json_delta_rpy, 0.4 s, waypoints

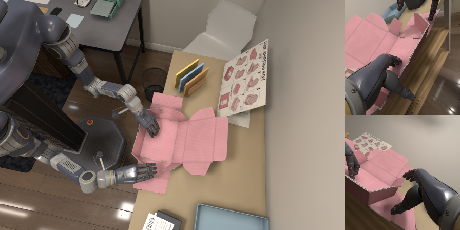R 519 -175 851, 59 35 -73, 72 19 67, 96, tips 16 -12 123, 21 106 124, 4 106 125, -13 107 122, -28 104 102. L 468 37 795, 3 -1 -100, -85 52 -3, 96, tips 15 12 123, 21 -106 124, 4 -107 125, -13 -107 122, -28 -104 102. Base. Camera 612 -302 1753, -2 42 -91, 98 19 7

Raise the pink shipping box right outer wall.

{"right": {"position": {"x": -23.0, "y": -52.3, "z": -38.4}, "rotation": {"roll": -1.6, "pitch": -6.0, "yaw": -1.3}, "thumb": {"thumb_x": -0.2, "thumb_y": -0.6, "thumb_z": -0.3}, "index": {"index_x": 0.0, "index_y": 0.5, "index_z": 0.4}, "middle": {"middle_x": 0.0, "middle_y": -0.4, "middle_z": 0.0}, "ring": {"ring_x": 0.0, "ring_y": -0.1, "ring_z": 0.0}}, "left": {"position": {"x": -5.2, "y": 0.2, "z": -11.4}, "rotation": {"roll": 1.3, "pitch": 3.1, "yaw": -0.5}, "grip": 0.92, "thumb": {"thumb_x": -0.5, "thumb_y": 0.1, "thumb_z": 0.1}, "index": {"index_x": 0.0, "index_y": 0.0, "index_z": 0.2}, "middle": {"middle_x": 1.9, "middle_y": 13.5, "middle_z": 2.4}, "ring": {"ring_x": 0.0, "ring_y": 0.1, "ring_z": 0.0}}, "base": {"forward": -0.1, "left": 0.0, "turn_left": 0.0}}
